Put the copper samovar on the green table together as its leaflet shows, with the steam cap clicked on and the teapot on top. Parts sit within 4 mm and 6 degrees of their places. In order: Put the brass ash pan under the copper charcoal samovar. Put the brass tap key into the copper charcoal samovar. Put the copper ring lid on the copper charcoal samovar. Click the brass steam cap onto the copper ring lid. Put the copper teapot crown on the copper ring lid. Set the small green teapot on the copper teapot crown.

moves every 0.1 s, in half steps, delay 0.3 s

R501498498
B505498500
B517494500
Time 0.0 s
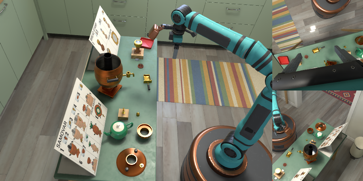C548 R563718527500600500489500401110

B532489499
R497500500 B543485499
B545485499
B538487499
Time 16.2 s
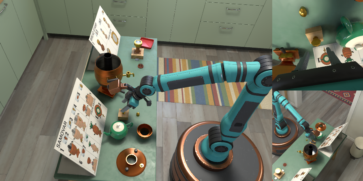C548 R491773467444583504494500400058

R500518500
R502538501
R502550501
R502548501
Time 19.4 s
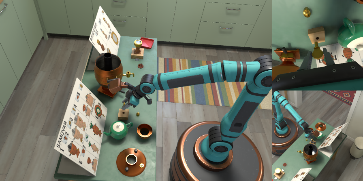C548 R492772470445583502497500400037

R522440624500480500500
R515442626502480501500
R508442629502480501500
R501444628502480501500
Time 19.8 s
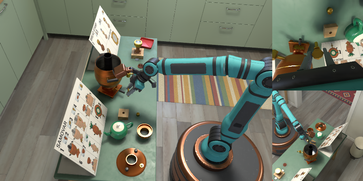C548 R497761488445583495508499400037

R495444626500480500500
R488454618500482500500
R487466607500484500500
R489494575500488500500
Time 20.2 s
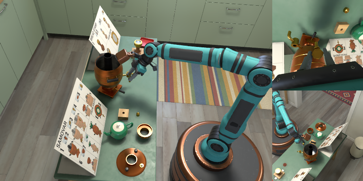C548 R498752509445583489519500402037

R494518546
R498526519
R499522504
R501512498
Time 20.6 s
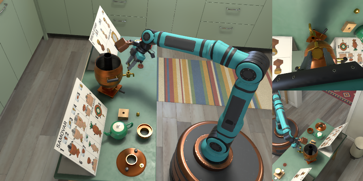C548 R497748524446583484527499404037

R501506498
hold
R501500498
hold
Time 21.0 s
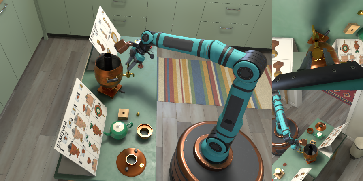C548 R496752527447583484529499404037

R502498497
hold
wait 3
R501496496
hold
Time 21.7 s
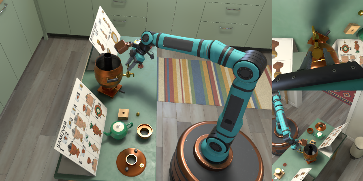C548 R496753527447583484529499404037

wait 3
R502498497
R504502495
R505506494
R504508495
R502510497
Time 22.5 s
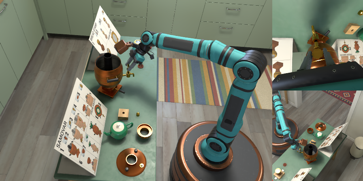C548 R496753527447583484529499404037

R501512498
R501512498
R501498498500500500500
hold
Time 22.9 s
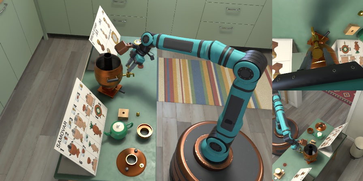C548 R496754526447583484529499404037

hold
hold
hold
hold
